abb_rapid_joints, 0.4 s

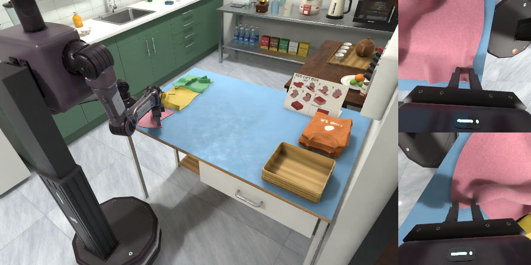R joints 3 1 -13 82 -19 -85 -96, 450 -120 819, 1 1 -100, 79 62 1, 27. L joints 2 0 -21 83 -8 -85 -71, 432 81 816, 0 0 -100, -98 18 0, 21. Torso joints 874. Base. Camera -499 -964 1739, 66 40 -63, 48 -88 -6
T_ROB_R: MoveAbsJ [3.5,0.6,-13.1,82.3,-18.5,-84.8,-96.5], vmax, fine, tool0;
T_ROB_R: g_MoveTo 27.4;
T_ROB_L: MoveAbsJ [2.2,-0.2,-20.7,83.1,-8.2,-85.0,-71.4], vmax, fine, tool0;
T_ROB_L: g_MoveTo 20.8;
Set_torso [874.1];
Set_base [0.0,0.0,0.0];

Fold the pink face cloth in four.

T_ROB_R: MoveAbsJ [3.9,0.8,-13.7,81.5,-18.3,-84.6,-96.2], vmax, fine, tool0;
T_ROB_R: g_MoveTo 14.1;
T_ROB_L: MoveAbsJ [2.8,-0.4,-20.6,82.0,-8.2,-84.7,-71.5], vmax, fine, tool0;
T_ROB_L: g_MoveTo 15.6;
Set_base [0.1,0.0,0.0];
